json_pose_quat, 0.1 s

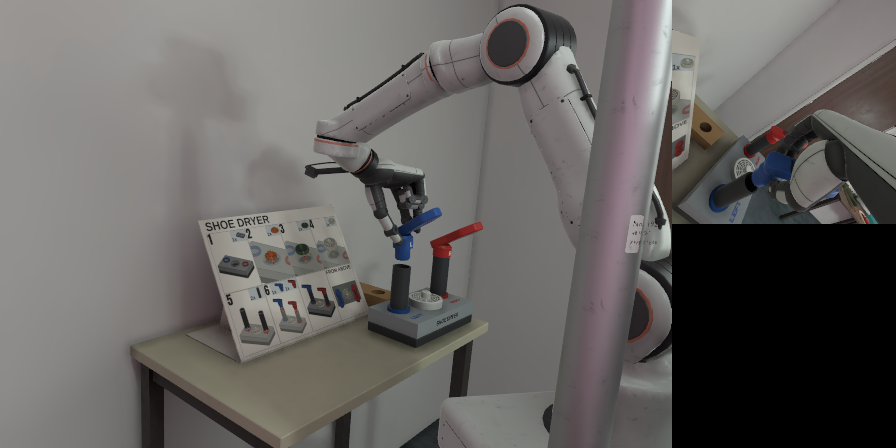R 660 80 250, -3 -41 -91, 62 -72 30, 41, tips 21 34 177, 34 95 178, 9 98 178, -14 60 80, -31 59 72. Camera -451 497 481, 96 -22 -19, -22 -97 6
{"arm": {"position": [0.660, 0.080, 0.250], "rotation": [0.191, 0.925, 0.319, -0.083], "gripper": 0.041, "thumb": [0.021, 0.034, 0.177], "index": [0.034, 0.095, 0.178], "middle": [0.009, 0.098, 0.178], "ring": [-0.014, 0.060, 0.080], "little": [-0.031, 0.059, 0.072]}}

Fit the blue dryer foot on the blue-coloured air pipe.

{"arm": {"position": [0.659, 0.080, 0.244], "rotation": [0.190, 0.924, 0.320, -0.085], "gripper": 0.026, "thumb": [0.023, 0.061, 0.170], "index": [0.032, 0.084, 0.175], "middle": [0.008, 0.086, 0.174], "ring": [-0.014, 0.061, 0.079], "little": [-0.030, 0.059, 0.073]}}
